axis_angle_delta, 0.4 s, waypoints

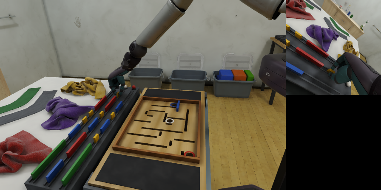R 612 -398 75, 0 0 -100, 93 -37 0, 2, tips 15 34 125, 16 59 126, 7 43 74, -10 40 66, -21 39 59. Base. Camera 561 451 481, -7 -89 -45, -99 11 -6

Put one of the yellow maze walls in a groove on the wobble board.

position: 0.0 0.0 -0.3; rotation: 0.14 0.15 -0.98 0.5; gripper: 0.0; thumb: 0.1 0.7 -0.2; index: 0.1 -0.7 -0.2; middle: 0.0 0.0 -0.1; ring: 0.0 0.0 -0.1; little: 0.0 0.0 -0.1
base: 0.0 0.0 0.0
